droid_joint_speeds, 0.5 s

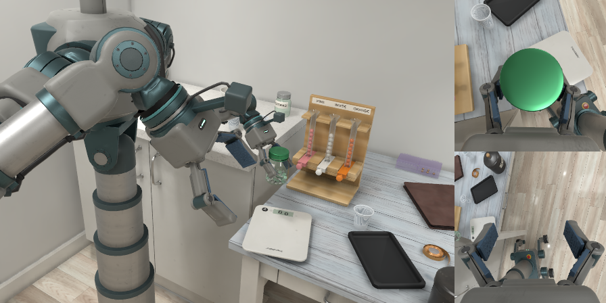R joints -28 74 61 142 -93 85 54, 350 -368 421, 62 15 -77, -13 -95 -28, 96. L joints -9 26 -1 135 -141 74 -12, 403 199 164, 59 -41 -69, -58 -82 -1, 63. Torso joints 423. Base. Camera 395 -822 698, -13 89 -43, 99 16 4

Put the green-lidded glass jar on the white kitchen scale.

[0.01, 0.01, 0.01, 0.00, 0.01, 0.01, 0.01, 0.00, 0.20, -0.28, -0.60, -0.24, -0.37, -0.08, -0.08, 0.44, -0.004, 0.000, 0.000, 0.000]
